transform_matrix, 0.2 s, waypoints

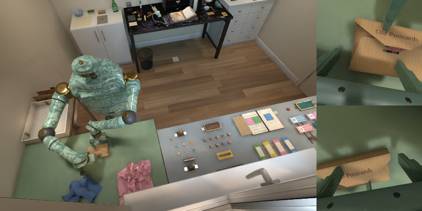R 509 -159 44, -34 -2 -94, 0 -100 2, 110. L 434 -81 38, 36 1 -93, -2 -100 -2, 110. Base. Camera 918 304 1203, -54 7 -84, 20 98 -4
right matrix: 0.942 0.002 -0.337 0.509 -0.004 -1.000 -0.018 -0.159 -0.337 0.018 -0.941 0.044; gripper: 0.110
left matrix: 0.934 -0.024 0.357 0.434 -0.029 -1.000 0.007 -0.081 0.356 -0.017 -0.934 0.038; gripper: 0.110
base: 0.000 0.000 0.000

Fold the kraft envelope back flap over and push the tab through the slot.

right matrix: 0.940 0.002 -0.342 0.506 -0.005 -1.000 -0.020 -0.159 -0.342 0.021 -0.939 0.039
left matrix: 0.932 -0.015 0.361 0.434 -0.027 -0.999 0.028 -0.080 0.360 -0.036 -0.932 0.035
